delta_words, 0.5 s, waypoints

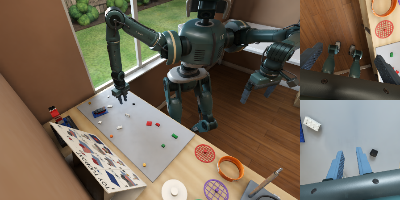R -208 736 789, -1 100 1, 68 0 73, 26. L 433 486 518, 0 100 0, -96 0 -28, 110. Base. Camera 797, -3 68 73, 100 4 0

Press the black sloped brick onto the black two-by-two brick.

R right 64 down 19 away 17 cw 37 L right 0 B500500500
